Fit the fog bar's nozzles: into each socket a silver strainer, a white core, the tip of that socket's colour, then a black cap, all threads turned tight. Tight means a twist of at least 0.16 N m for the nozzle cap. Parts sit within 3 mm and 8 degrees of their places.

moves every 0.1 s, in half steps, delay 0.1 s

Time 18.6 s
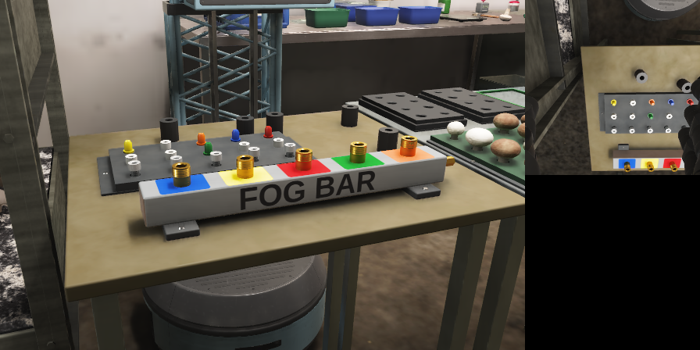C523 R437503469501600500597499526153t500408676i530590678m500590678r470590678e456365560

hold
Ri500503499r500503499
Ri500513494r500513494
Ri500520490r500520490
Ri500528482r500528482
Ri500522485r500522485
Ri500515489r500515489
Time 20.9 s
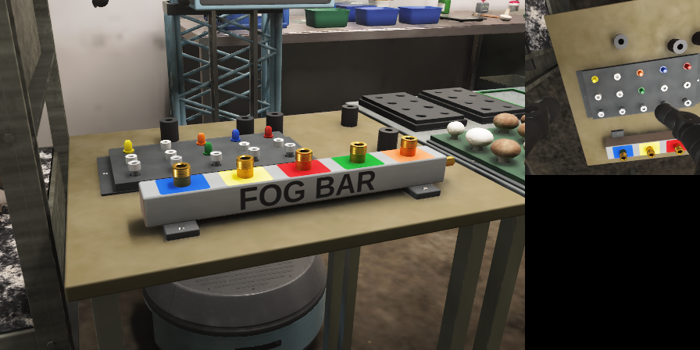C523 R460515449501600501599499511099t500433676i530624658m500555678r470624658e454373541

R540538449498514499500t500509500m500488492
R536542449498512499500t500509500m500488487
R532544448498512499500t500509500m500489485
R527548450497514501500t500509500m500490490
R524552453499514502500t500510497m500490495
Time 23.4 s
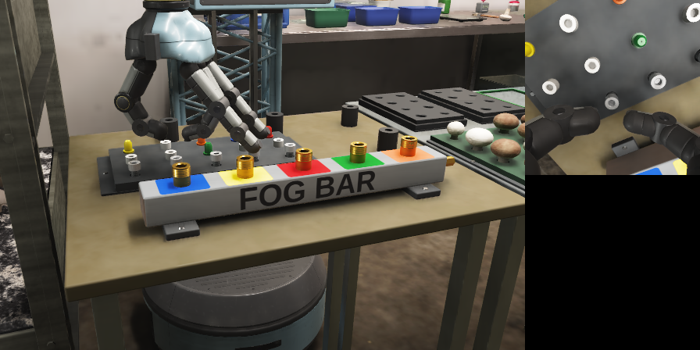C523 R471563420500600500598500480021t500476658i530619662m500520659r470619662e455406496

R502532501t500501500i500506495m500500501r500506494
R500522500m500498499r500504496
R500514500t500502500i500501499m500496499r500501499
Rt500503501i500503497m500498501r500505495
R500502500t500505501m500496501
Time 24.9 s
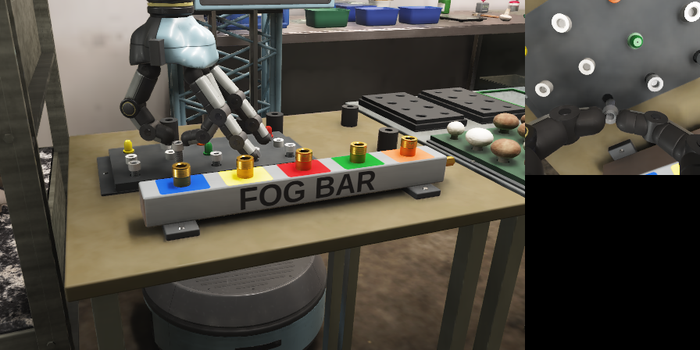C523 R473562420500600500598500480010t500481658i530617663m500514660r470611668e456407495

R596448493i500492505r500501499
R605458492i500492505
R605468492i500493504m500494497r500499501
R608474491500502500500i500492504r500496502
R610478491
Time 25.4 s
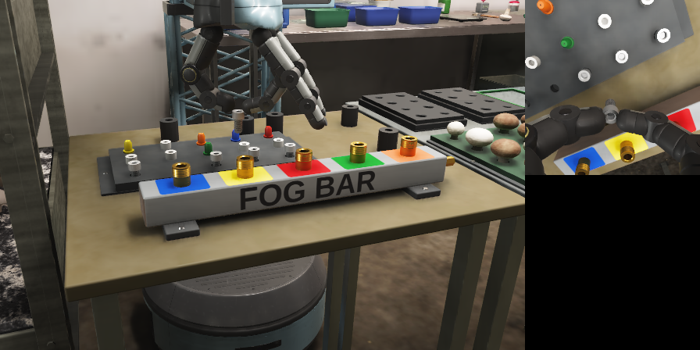C523 R497551418500600500598500480010t500481658i530605671m500514660r470611668e469401497

R612482492
R612484492r500496502
R612486492i500499501r500494503
R612488492
R612492492
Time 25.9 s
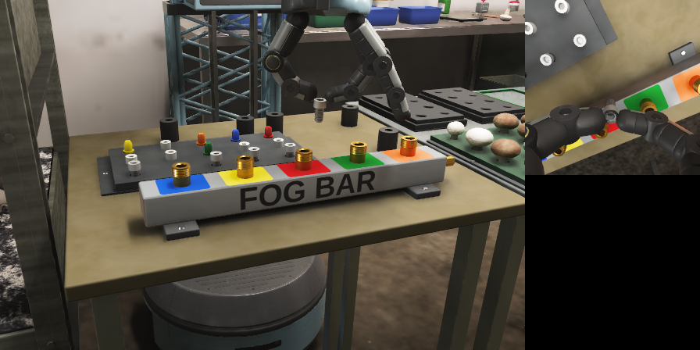C523 R525547416500600500598500479010t500481658i530600673m500514660r470603672e484402495

R610494489
R605498492
R586502493
R559506496
R531506497
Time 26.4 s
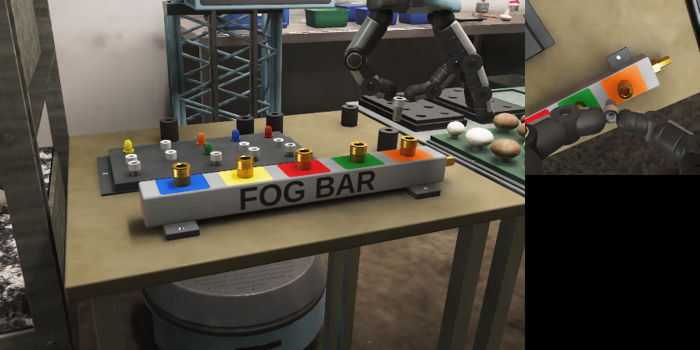C523 R551546414500600500598500479010t500481658i530600674m500514660r470601673e499407492

hold
hold
hold
hold
R502508501497500497500
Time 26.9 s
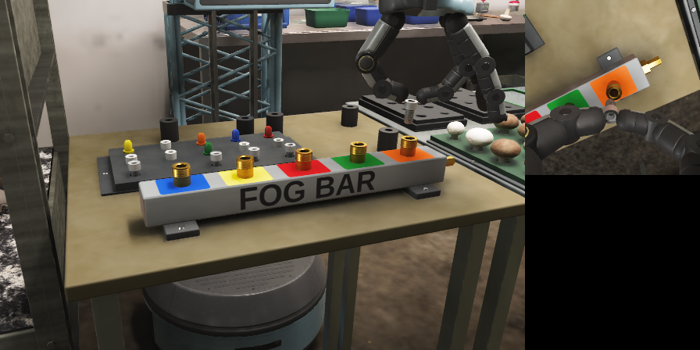C523 R553547413500600500598500479010t500481658i530600674m500514660r470601673e502408491

R505516504495500496500
R503522503495500496500
R503522503e492508493
R502522501e493512489
R500520500e499512491
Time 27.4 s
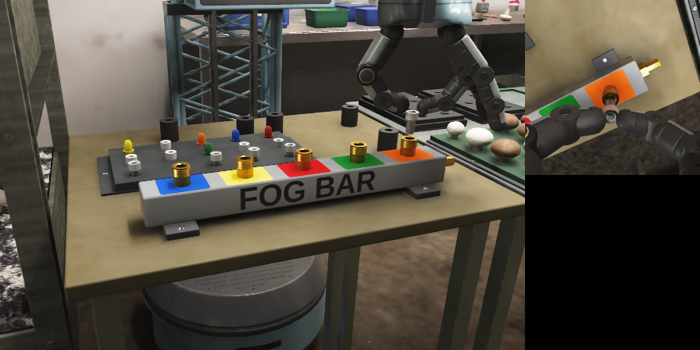C523 R554551414502600497598497479010t500481658i530600674m500514660r470601673e501409491

R500520500e503510492
R499522502e503510492
R500520500e503510492
R500516500t500502499m500495497r500499501e502510494
R500510500t500501500m500498499r500499500e501506498
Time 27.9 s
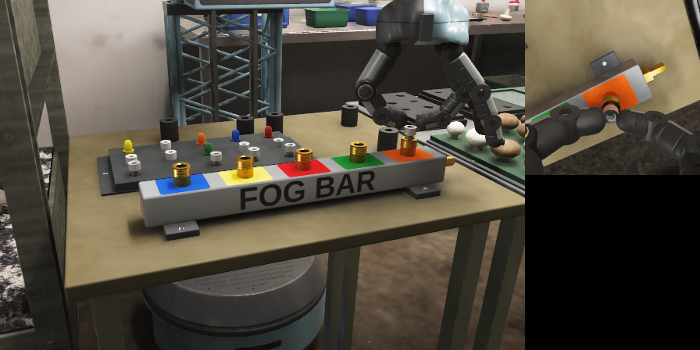C523 R554557414502600497598497479010t500481658i530600674m500514660r470601673e501412489

Rt500499500m500501500r500501500e500502500
Rr500501500
Rt500499500m500502500
Rt500497500i500508495m500505500r500507496
Rt500496500i500515491m500506500r500513491
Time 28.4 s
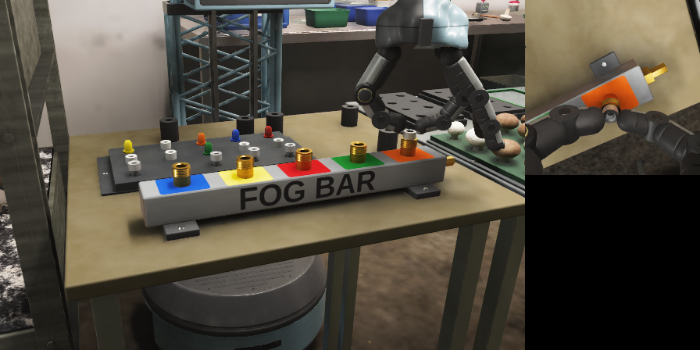C523 R554557414502600497598497479012t500480658i530600674m500515660r470602673e502412488

Rt500498500i500516490r500514490
Ri500514490m500502500r500515489
R497492501i500511491r500511492
R495478502i500509493r500508494
R474470514
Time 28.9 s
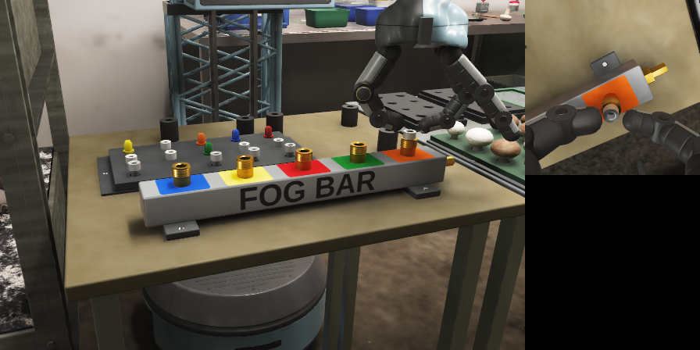C523 R554557414502600497598497479019t500478658i530620660m500520660r470622659e501412488

R440472531500498500500r500501499
R411484546502496501500
R396492551504494501500
R398506552504492501500r500502498
R398518552503492503500
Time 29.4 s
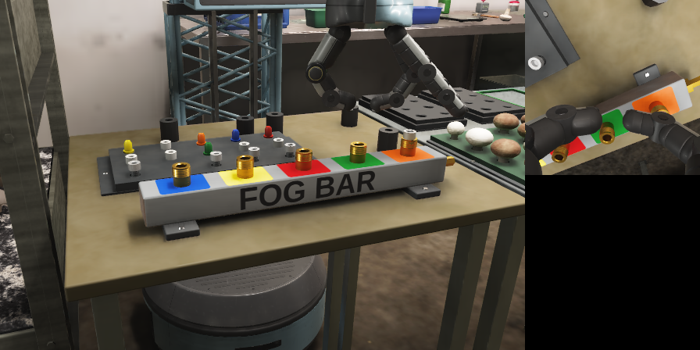C523 R536552423502600498598498482019t500478658i530625657m500520660r470622659e492402495

R403530550503494503500
R411546546503494503500
R434552535
R461548520502498501500
R486532508
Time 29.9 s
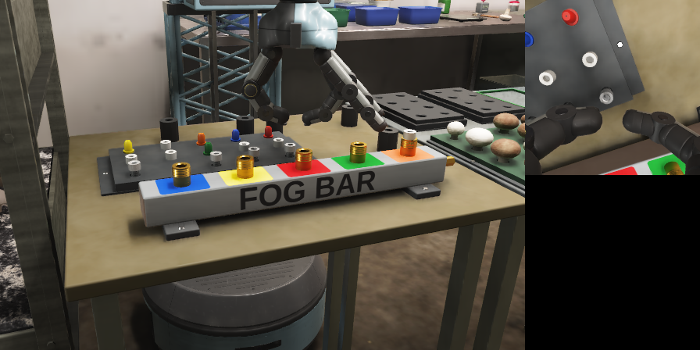C523 R514562434500600499599500487019t500478658i530624657m500520660r470623659e481400497

hold
hold
hold
hold
R501506498
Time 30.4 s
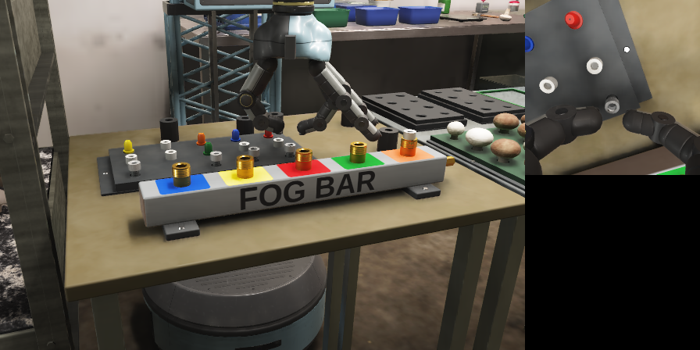C523 R513565434500600500599500487019t500478658i530624657m500520660r470623659e480402495

R501514498
R501520498
R501520498
R502516501
R502512501t500502500m500498500r500502498
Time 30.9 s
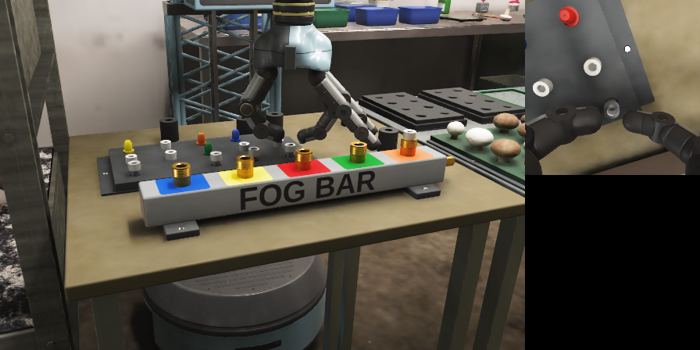C523 R513568434500600500599500487019t500478658i530624657m500520660r470623659e481404493

R500508500500498500500t500505500m500495500
Rm500495500
Rt500504500m500495500
Rt500504500m500495500
Rm500498500
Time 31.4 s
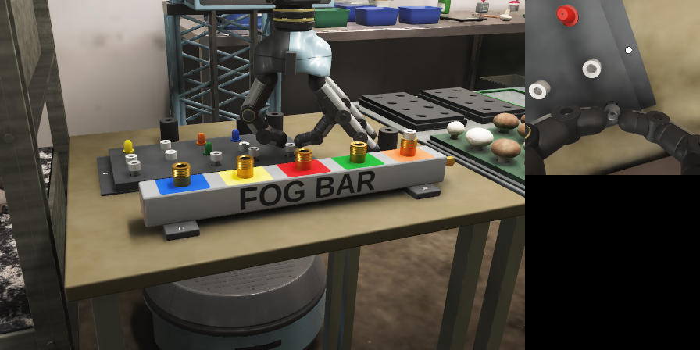C523 R513570434500600500599500488010t500482658i530624657m500515660r470622660e481405492

Rt500500499m500497498r500502498
Rt500501497i500496504m500495496r500499501
R500496500i500492507r500495504
R500488500t500504498i500491507m500494498r500493505
R503470497i500492506r500493505
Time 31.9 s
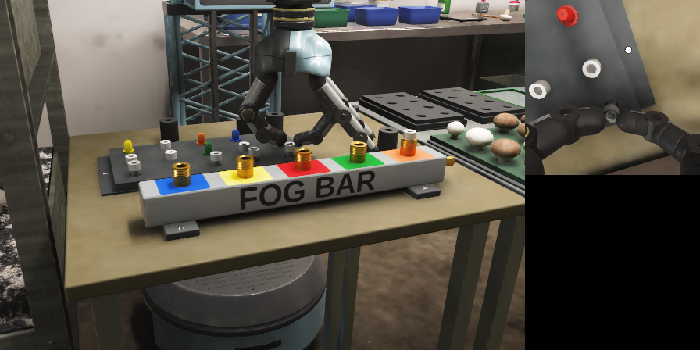C523 R514569434500600500599500488010t500481658i530619662m500514660r470618663e481405492

R507452492500502500500i500494504r500493505
R520436475502504501500i500492505r500492505
R536432454502506501500i500492505m500494497r500492505
R552436434500508500500i500492505r500494504
R560446424500508500500i500493504r500494503
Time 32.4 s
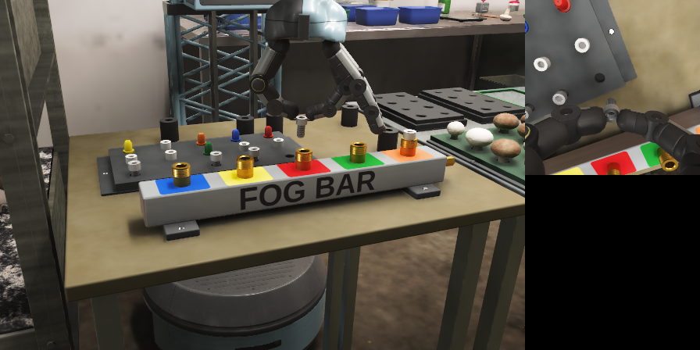C523 R519556427500600500599500485009t500482658i530608670m500514661r470607670e481400496

R561454422500508500500
R561464422500508500500i500496502
R552478434i500497501r500498501
R536494454
R518502475
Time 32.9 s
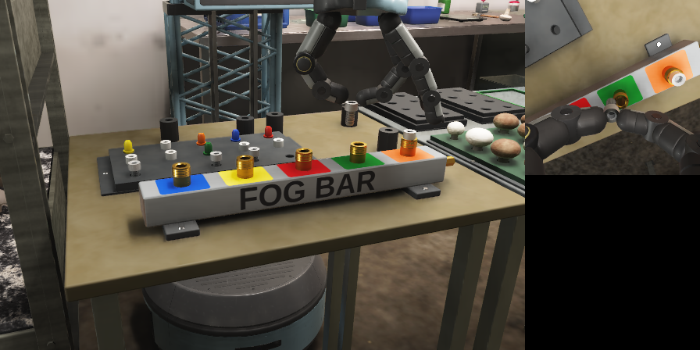C523 R533546410500600501598500480009t500482658i530600673m500514661r470601673e489406492

R508502490498502499500
hold
hold
R497500501
hold
